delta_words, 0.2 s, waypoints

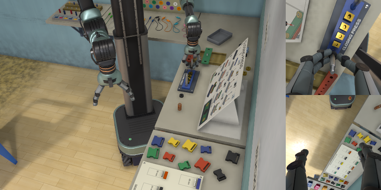R -174 780 828, 0 100 0, 98 0 20, 126, tips 0 -75 146, 12 74 147, -12 74 147. L 205 1032 1344, 0 100 0, -100 0 -1, 12, tips 0 17 145, 12 -12 146, -12 -14 146. Base. Camera 1102, -5 68 73, 100 8 0

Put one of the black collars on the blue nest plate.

R right 0 tipaway 0i500500500m500500500 L down 30 cw 1 close 12t500489496i500508497m500512495 B500500500
